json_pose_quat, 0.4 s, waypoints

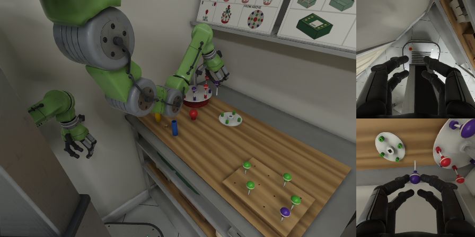R 555 -517 184, 26 -36 -89, 80 60 -1, 19, tips 18 -18 147, 18 17 146, -18 11 144, -18 -11 144. L 242 69 25, 0 0 -100, 0 -100 0, 29, tips 18 23 147, 18 -22 146, -18 -22 146, -18 23 146. Base. Camera -320 -386 619, 80 7 -60, 5 -100 -6
{"right": {"position": [0.555, -0.517, 0.184], "rotation": [0.203, 0.436, 0.870, -0.106], "gripper": 0.019, "thumb": [0.018, -0.018, 0.147], "index": [0.018, 0.017, 0.146], "middle": [-0.018, 0.011, 0.144], "ring": [-0.018, -0.011, 0.144]}, "left": {"position": [0.242, 0.069, 0.025], "rotation": [0.001, -1.000, 0.001, 0.000], "gripper": 0.029, "thumb": [0.018, 0.023, 0.147], "index": [0.018, -0.022, 0.146], "middle": [-0.018, -0.022, 0.146], "ring": [-0.018, 0.023, 0.146]}, "base": [0.000, 0.000, 0.000]}

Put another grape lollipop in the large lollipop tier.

{"right": {"position": [0.643, -0.492, 0.179], "rotation": [0.219, 0.337, 0.912, -0.081], "gripper": 0.005, "thumb": [0.018, -0.013, 0.145], "index": [0.018, 0.012, 0.144]}, "left": {"index": [0.018, -0.023, 0.147], "middle": [-0.018, -0.023, 0.147], "ring": [-0.018, 0.023, 0.147]}}
